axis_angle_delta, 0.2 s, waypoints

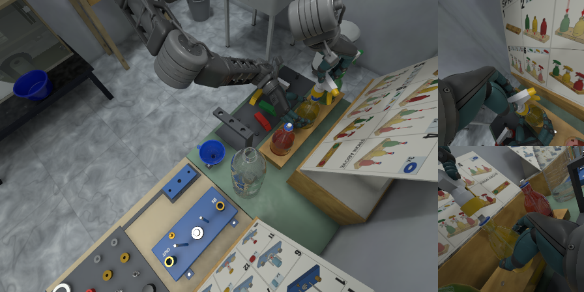R 596 -60 82, 81 46 -36, 50 -87 0, 63, tips 16 7 124, 21 84 125, 4 86 125, -13 84 121. L 602 -57 255, 0 0 -100, -43 -90 0, 10, tips 15 -31 124, 23 -56 126, 7 -57 125, -10 -42 56. Base. Camera 692 -522 710, -34 24 -91, 73 68 -9

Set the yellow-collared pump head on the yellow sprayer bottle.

right position: 0.0 0.1 -0.1; rotation: 0.74 0.64 0.21 0.2; gripper: 4.8; thumb: 0.1 2.6 -0.3; index: 0.0 -1.2 -0.1; middle: 0.0 -0.7 -0.1; ring: 0.0 -0.4 0.0
left position: 0.0 0.2 -0.5; rotation: -0.09 -0.95 0.29 1.8; gripper: 0.0; thumb: 0.3 -2.2 -0.8; index: -0.3 1.3 -0.5; middle: -0.1 1.1 -0.5; ring: 0.0 0.0 0.0
base: 0.0 0.0 0.0
